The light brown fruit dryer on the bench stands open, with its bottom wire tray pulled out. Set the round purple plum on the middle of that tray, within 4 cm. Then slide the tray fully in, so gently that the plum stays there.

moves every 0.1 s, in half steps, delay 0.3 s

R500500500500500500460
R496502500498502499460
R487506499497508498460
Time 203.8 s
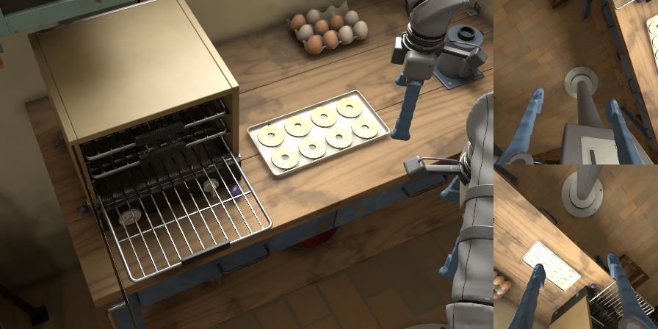C553 R577721449500600500481500402124e613672522 L582707372500600500519500598124e568670295

R470516499492518493460
R450524499489530491460
R433534500484542488464
R421544501478554485500
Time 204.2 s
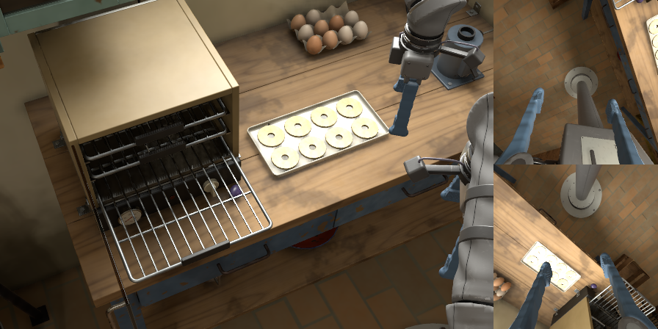C553 R575721449501600499478499402085e612673522 L582707372500600500519500598124e568670295

R417550503476560486500
R421552505476562486500
R429552507478564490500
R435552509477564491500
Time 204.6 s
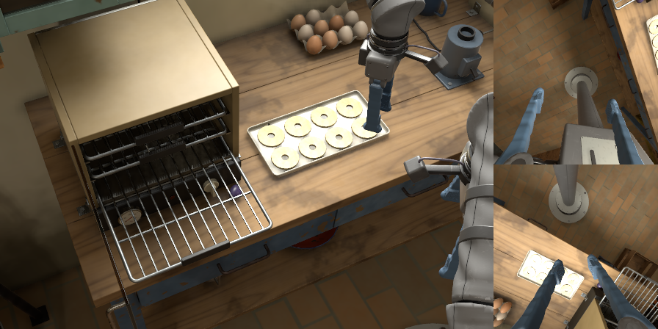C553 R564727449507599488454492411048e609679522 L582707372500600500519500598124e568670295

R439552509479566492500
R442552508481566493500
R444554509481566493500
R442556508481566496500
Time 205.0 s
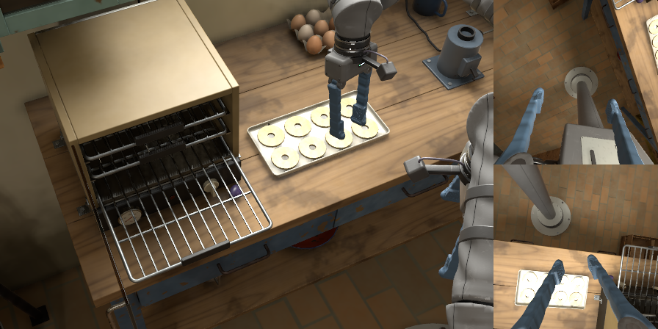C553 R552736450507596472424487436048e607690524 L582707372500600500519500598124e568670295

R442556508481566496500
R442556504482566494500
R442556504482568494500
R441556503484568495500
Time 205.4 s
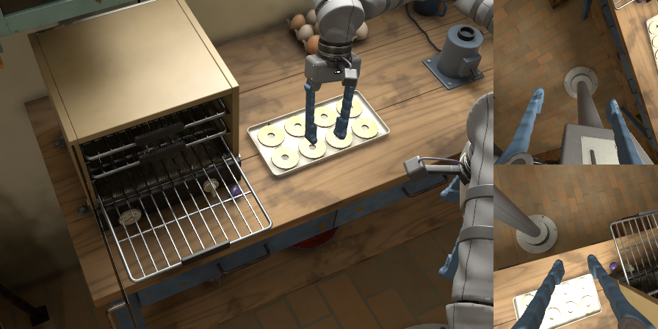C553 R542746451497592460405485472048e609701526 L582707372500600500519500598124e568670295

R439558502486568496500
R440558500486568496500
R440562500485568498500
R442562501484568500500
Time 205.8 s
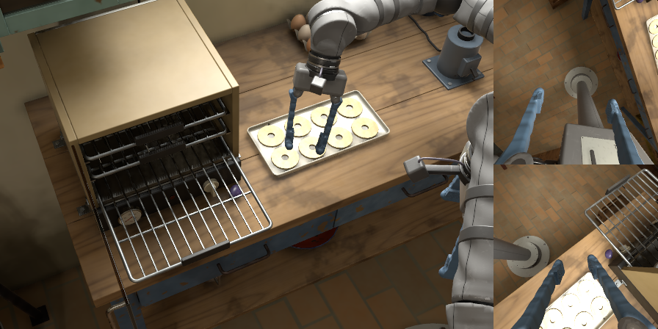C553 R532755452484588455401488512048e610711527 L582707372500600500519500598124e568670295

R446564501483566502500
R452568500483566506500
R458570501481566512500
R462572501478564517500
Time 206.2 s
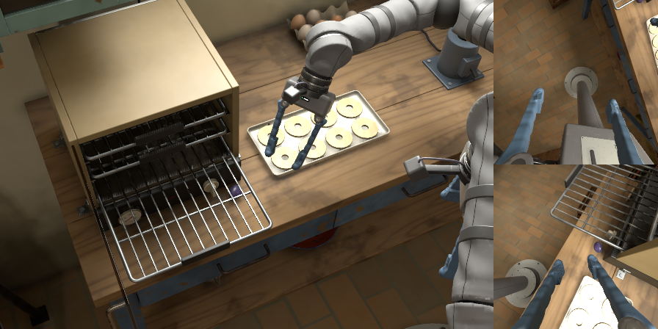C553 R522766452468585457414492550048e611720526 L582707372500600500519500598124e568670295

R469570505475558523500
R473568507475550527500
R483556506478540526500
R488540505484528521500
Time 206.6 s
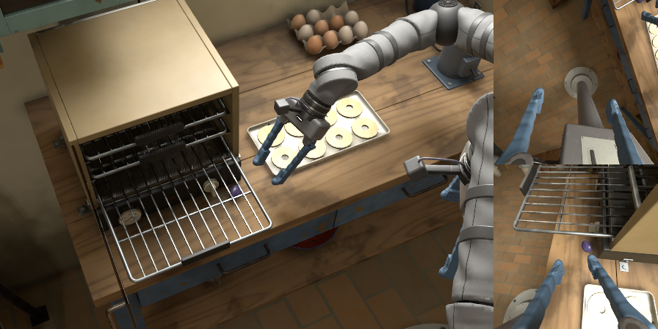C553 R514778452447577464440496580048e614731525 L582707372500600500519500598124e568670295

R494522503489516515500
R496512502
hold
hold
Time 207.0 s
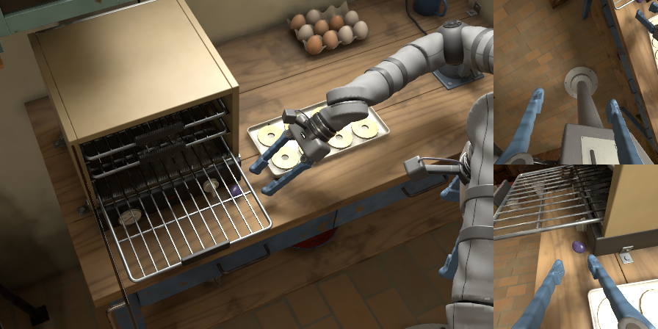C553 R511787453430565469459500591048e622744524 L582707372500600500519500598124e568670295

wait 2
R495504497
R490508494
R479516488
R472520484
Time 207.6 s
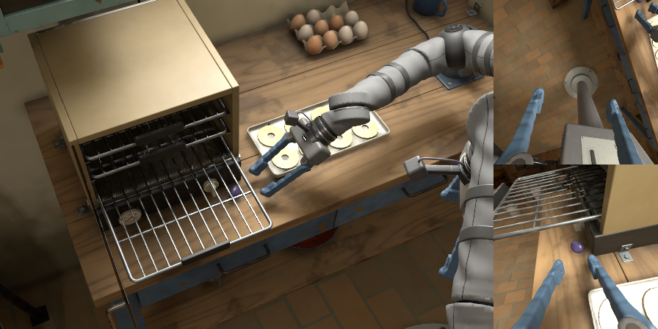C553 R511788453428563470461500592048e624747524 L582707372500600500519500598124e568670295

R472518484500502500500
R476514486
R478508490
R479504488500500500500
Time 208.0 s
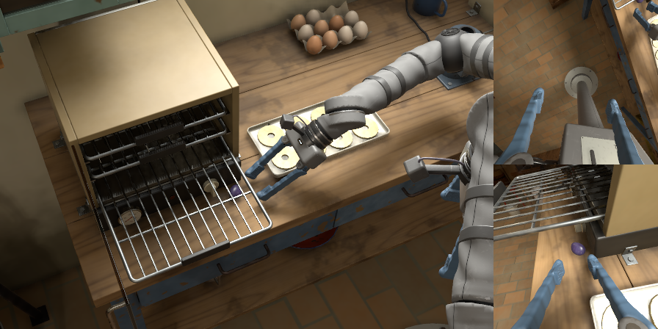C553 R508790451428563470461500592048e621748521 L582707372500600500519500598124e568670295

R483502490
R490500490
R498498487
R506498485
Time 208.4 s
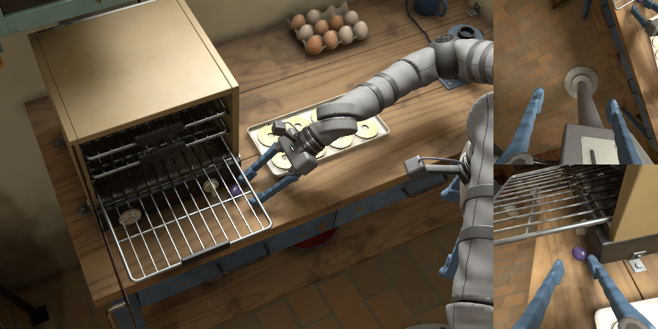C553 R504792449428563470461500592048e618750518 L582707372500600500519500598124e568670295

R510498483
R512500484
R510498483
R512498484
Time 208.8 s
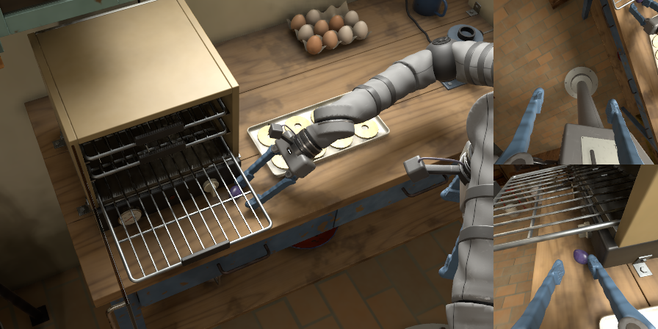C553 R503792447428563470461500592048e617750516 L582707372500600500519500598124e568670295

R512498484
R511500485
R506500490
hold
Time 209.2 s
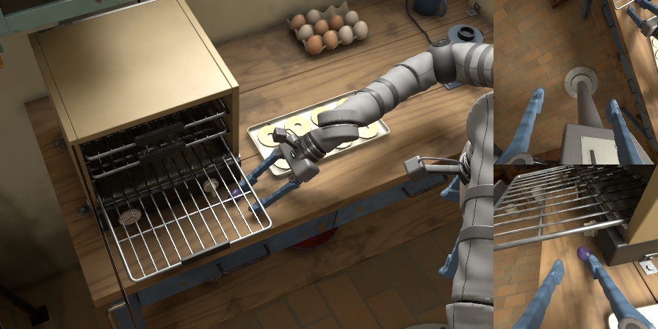C553 R505791444428563470461500592048e617751516 L582707372500600500519500598124e568670295

hold
hold
R501500505500500500492
R502500513
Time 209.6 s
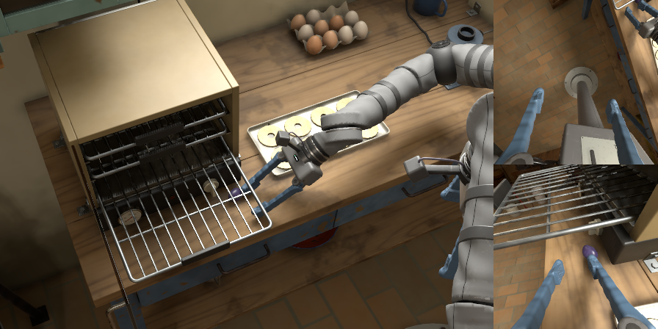C553 R506791442428563470461500592048e617752515 L582707372500600500519500598124e568670295

R500500523
R495500532500502500500
R485502533
R478502526500504500500
R471502513
